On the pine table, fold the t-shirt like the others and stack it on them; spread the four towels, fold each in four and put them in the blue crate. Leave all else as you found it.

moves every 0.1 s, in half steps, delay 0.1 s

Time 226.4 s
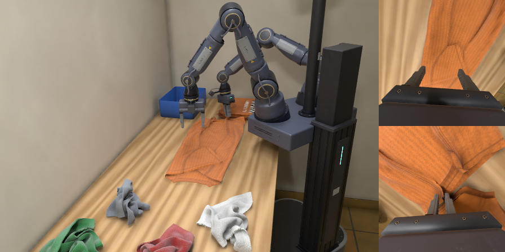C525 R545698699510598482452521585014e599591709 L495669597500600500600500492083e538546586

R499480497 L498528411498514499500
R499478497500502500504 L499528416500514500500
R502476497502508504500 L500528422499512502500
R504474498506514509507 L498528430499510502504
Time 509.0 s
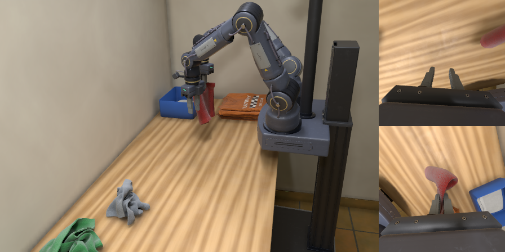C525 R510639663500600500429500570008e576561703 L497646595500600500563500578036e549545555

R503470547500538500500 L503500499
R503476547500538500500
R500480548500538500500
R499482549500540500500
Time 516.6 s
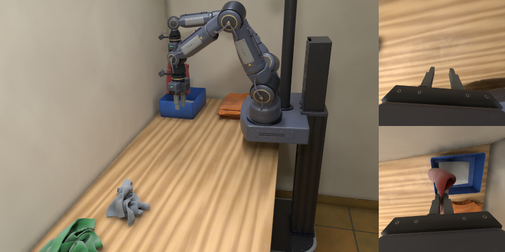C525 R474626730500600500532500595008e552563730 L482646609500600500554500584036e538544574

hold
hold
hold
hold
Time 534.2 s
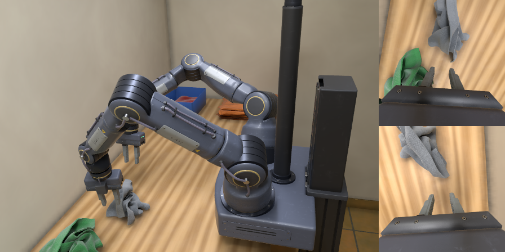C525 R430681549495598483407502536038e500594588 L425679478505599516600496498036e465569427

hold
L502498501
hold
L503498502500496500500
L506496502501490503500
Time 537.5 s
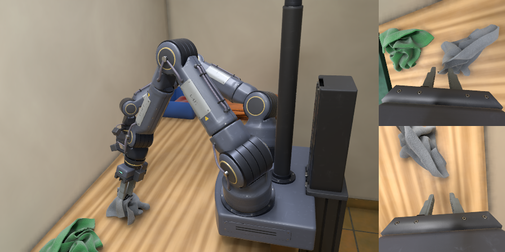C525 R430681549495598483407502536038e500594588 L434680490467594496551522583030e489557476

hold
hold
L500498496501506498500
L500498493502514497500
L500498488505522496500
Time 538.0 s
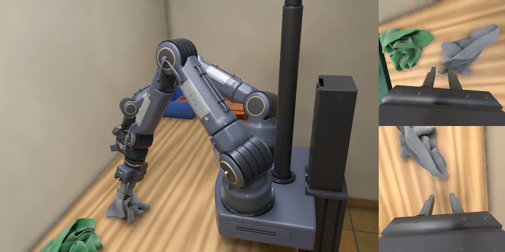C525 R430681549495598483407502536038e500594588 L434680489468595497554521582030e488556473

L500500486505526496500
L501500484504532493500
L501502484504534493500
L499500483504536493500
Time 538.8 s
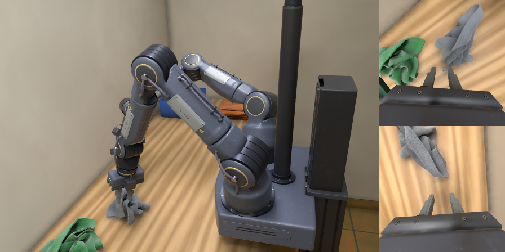C525 R430681549495598483407502536038e500594588 L434681483480597516587510547030e474558443

L501500487505536492500
L503500488506536494500
L502500489506536494500
L505500489506534494500
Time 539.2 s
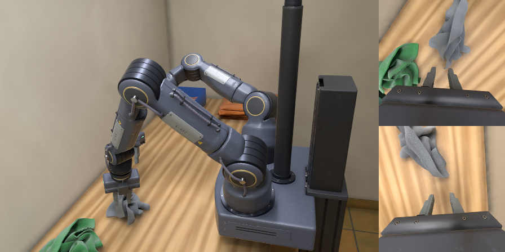C525 R430681549495598483407502536038e500594588 L434681481489597523596505527030e470563428

L503500488506536494500
L504500491506536494500
L504502491508536495500
L503502492508536498500
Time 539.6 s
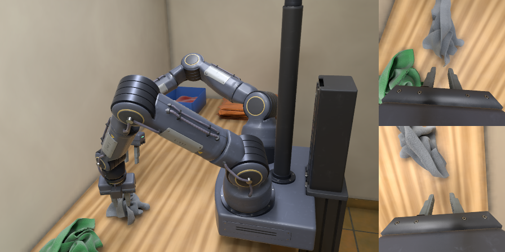C525 R430681549495598483407502536038e500594588 L434681479500596529600500502030e467570417

L502504489508538498497
L503506492508536498500
L503508492508534498500
L504510493508536498497
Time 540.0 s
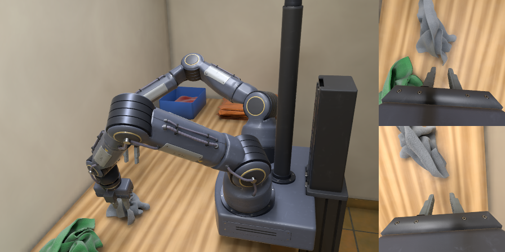C525 R430681549495598483407502536038e500594588 L434682477509594533597499476030e465577410

L505512496508536498500
L506518502508530498500
L507522507508524498500
L508520510506516499500
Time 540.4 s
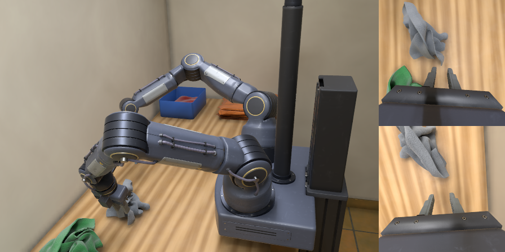C525 R430681549495598483407502536038e500594588 L435686477519592536589500454027e462585407

L507516507503510499500
L504508505
L502502501500502500500
hold
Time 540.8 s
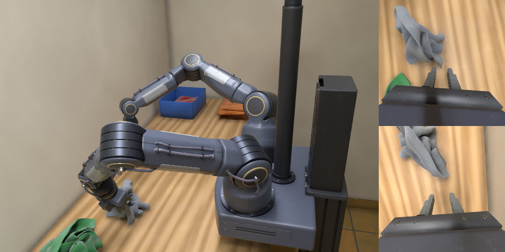C525 R430681549495598483407502536038e500594588 L435689478521591536586500449027e461588407

L503498499
hold
L503504502
L504510505
L506518509
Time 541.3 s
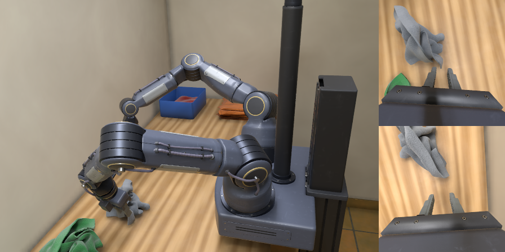C525 R430681549495598483407502536038e500594588 L436690478522591536586500448027e460588407

L507522512
L509526513
L509528513
L509530513
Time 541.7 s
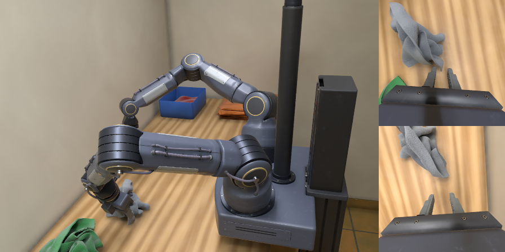C525 R430681549495598483407502536038e500594588 L437694480522591536586500448027e458591409

L510530514
L509526513
L508522510
L506516506
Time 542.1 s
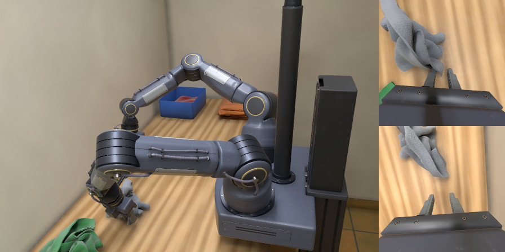C525 R430681549495598483407502536038e500594588 L438700483522591536586500448027e456595412

L504512505
hold
L502502501
hold
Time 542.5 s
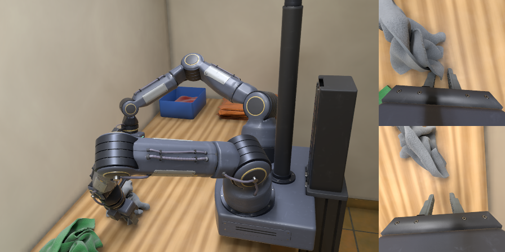C525 R430681549495598483407502536038e500594588 L439703484522591536586500448027e455596413

L503498499
L503498499500500500491
hold
hold
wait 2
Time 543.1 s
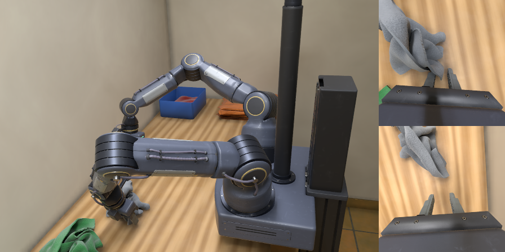C525 R430681549495598483407502536038e500594588 L439703484522591536586500448018e455596413

hold
L500498500500500500482
hold
hold
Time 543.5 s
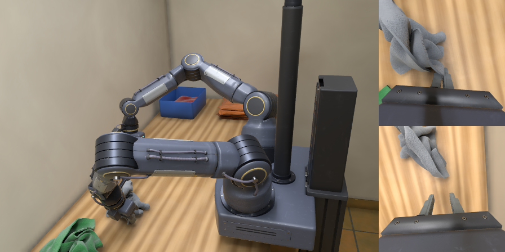C525 R430681549495598483407502536038e500594588 L439703484522591536586500448004e455596413

L503498499
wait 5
R503494502497498501500 L503482499
R507488504493498503500 L504464498
R510480506491498503500 L504444498
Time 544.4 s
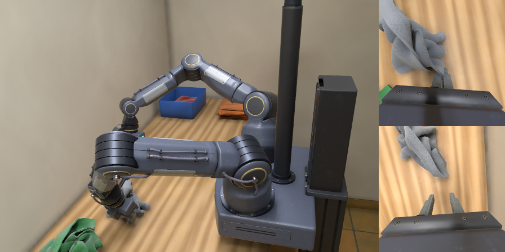C525 R431680549495598481406502535038e501594590 L439700484522591536586500448004e456594412

R515476507490498505503 L506434499
R516470505485498505500 L504422500497496505500
R518466505480498506504 L503414502491492511500
R522462502478498508500 L501412506489490514500
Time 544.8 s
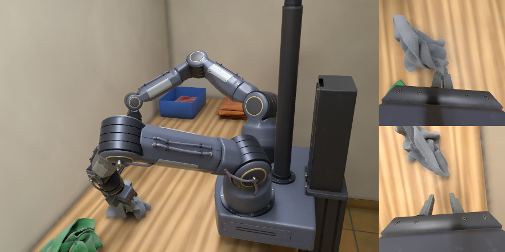C525 R433675551492595471406502534039e507592595 L439684484517593534587502451004e462581412

R525462502478498508505e543508540 L502412508489490514500e542424515
R526462500478498508500 L503414509489490514500
R527462498477498506500 L502412511489490514500
R527462496477498506500 L502410511489490514500
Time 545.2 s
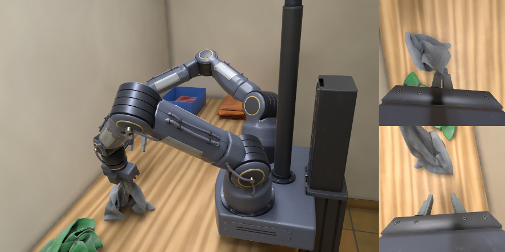C525 R438667551487589457405502532044e517593603 L439667486505596527590507457004e472565416

R525464495478498508500 L502412511489490514500
R523468491478498508500 L502412511491490513500
R521472490481498507503 L502414511492492512500
R521474490482498505500 L501410510494492510500
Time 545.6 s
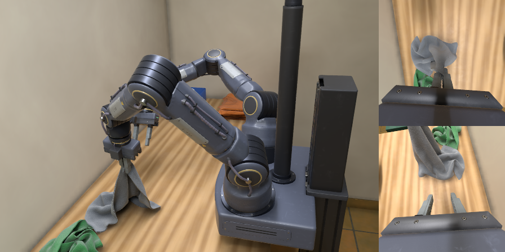C525 R443661549483581444405502531044e524595608 L440649488495598520592513462003e482554419

R520474491485498505500 L502408511495494508500
R520476491488498504500 L503412509495494508500
R518476490487498506500 L503410509495494508500
R519478489485500505500 L502410508495494508500
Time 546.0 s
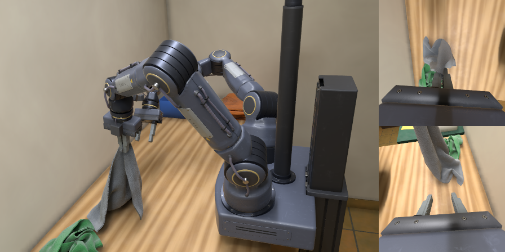C525 R446656548481574436404501529047e530597611 L440630490488598516592517466003e491548420

R518480490485500505500 L501412510496494507500
R518480490485498505500 L501412510497494508500
R518482490487498506503 L502412511497494508500
R519482489487498506500 L502410511495494508500
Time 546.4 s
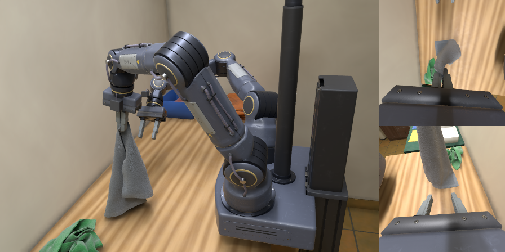C525 R450652546479567429404500529047e535600614 L440612493482598512593521469003e495545421

R518484490485498505500 L501412510495494508500
R515486491486498503500 L501420510496494507500
R513490491491500503500 L500434507497494505500
R510492492493500503500 L500450504497496505500
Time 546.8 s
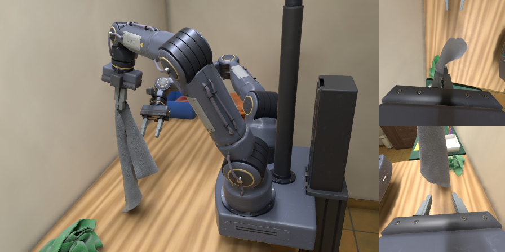C525 R453649544478560423404500528050e539603616 L440596495477597508593524472003e496544425

R506494494493500503500 L502464501
R505498496 L503480499501498503500
hold
L501498498
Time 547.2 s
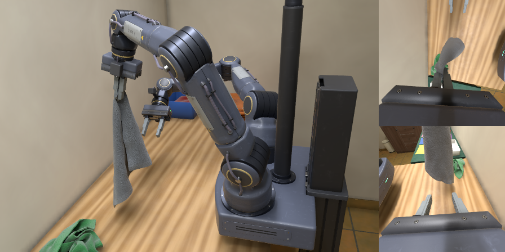C525 R454649544477557421404500528050e540605616 L440591496475597507593526473003e497544426

R501498498
hold
hold
hold
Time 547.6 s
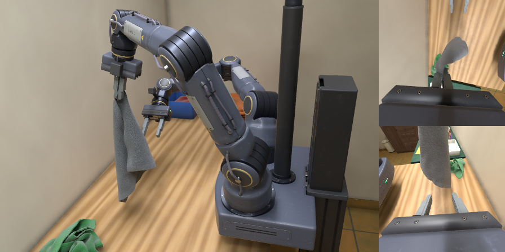C525 R454649544477557421404500528050e540605616 L440591496475597507593526473003e497544426

hold
hold
hold
hold
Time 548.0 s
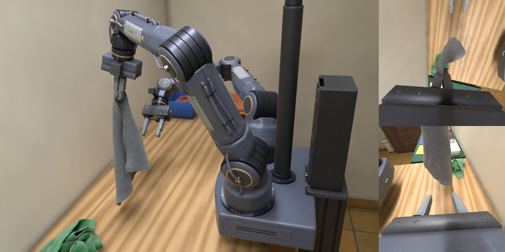C525 R454649544477557421404500528050e540605616 L440591496475597507593526473003e497544426

hold
hold
hold
hold
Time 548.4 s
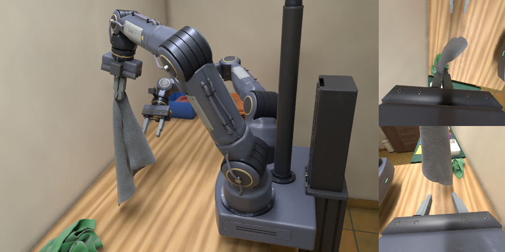C525 R454649544477557421404500528050e540605616 L440591496475597507593526473003e497544426

hold
hold
hold
hold
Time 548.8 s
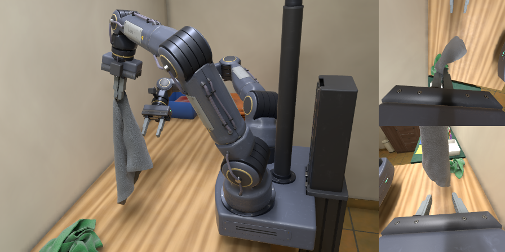C525 R454649544477557421404500528050e540605616 L440591496475597507593526473003e497544426

hold
hold
hold
hold
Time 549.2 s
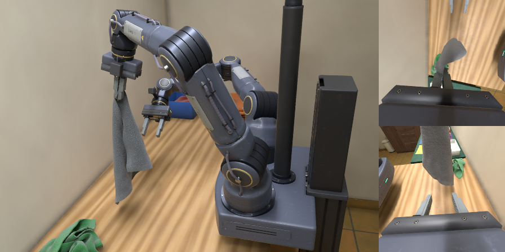C525 R454649544477557421404500528050e540605616 L440591496475597507593526473003e497544426

hold
hold
hold
hold
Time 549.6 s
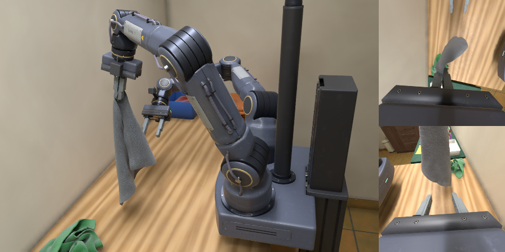C525 R454649544477557421404500528050e540605616 L440591496475597507593526473003e497544426

hold
hold
hold
hold
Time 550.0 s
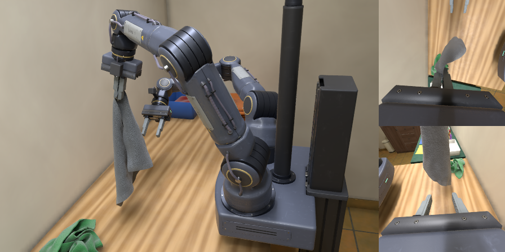C525 R454649544477557421404500528050e540605616 L440591496475597507593526473003e497544426

hold
hold
hold
hold
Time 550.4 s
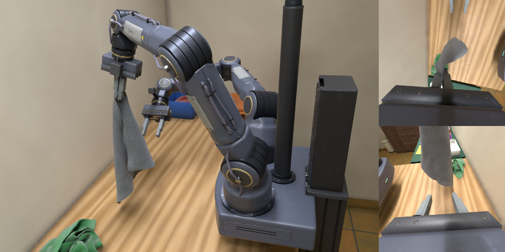C525 R454649544477557421404500528050e540605616 L440591496475597507593526473003e497544426

hold
hold
hold
hold
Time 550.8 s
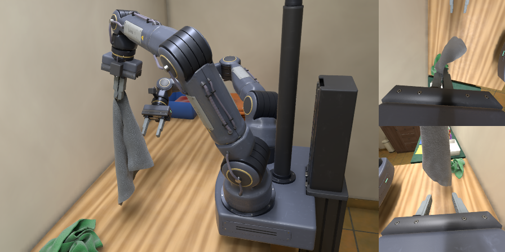C525 R454649544477557421404500528050e540605616 L440591496475597507593526473003e497544426

hold
hold
hold
hold
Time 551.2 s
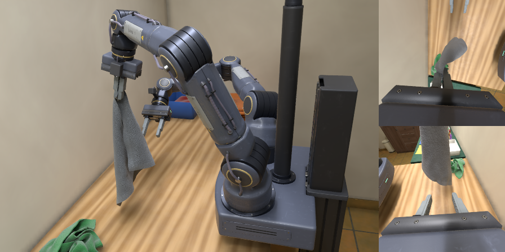C525 R454649544477557421404500528050e540605616 L440591496475597507593526473003e497544426

hold
hold
hold
hold
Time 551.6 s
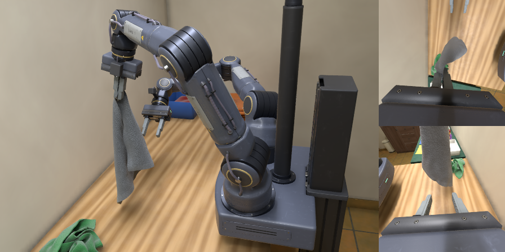C525 R454649544477557421404500528050e540605616 L440591496475597507593526473003e497544426

hold
hold
hold
hold
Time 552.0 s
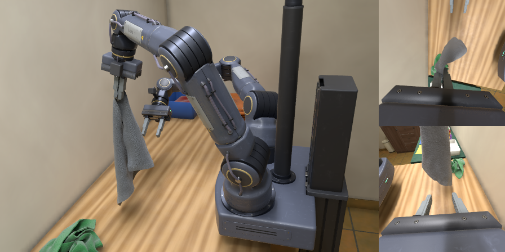C525 R454649544477557421404500528050e540605616 L440591496475597507593526473003e497544426

hold
hold
hold
hold
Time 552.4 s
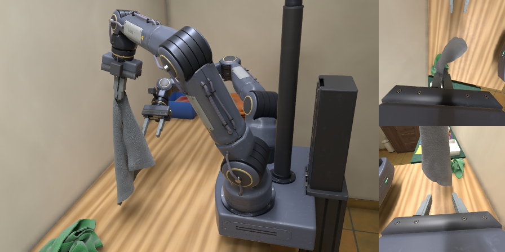C525 R454649544477557421404500528050e540605616 L440591496475597507593526473003e497544426

hold
hold
hold
hold
